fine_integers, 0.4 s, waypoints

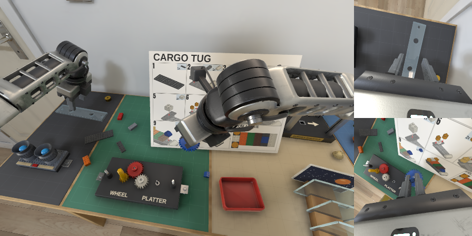R 343 -62 953, 37 22 -90, 51 -86 0, 11. L 599 325 866, 13 39 -91, 95 -31 0, 48. Base. Camera 119 -8 1262, 67 -7 -74, -10 -100 0
34317,-6226,95259,-28524,-7732,-6407,1072,59873,32480,86623,-23097,-16731,-4959,4788,0,0,0

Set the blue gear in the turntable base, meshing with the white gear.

27014,-603,92550,-26875,-11160,-5948,0,59860,32474,86625,-23100,-16733,-4958,4788,-16,7,-1
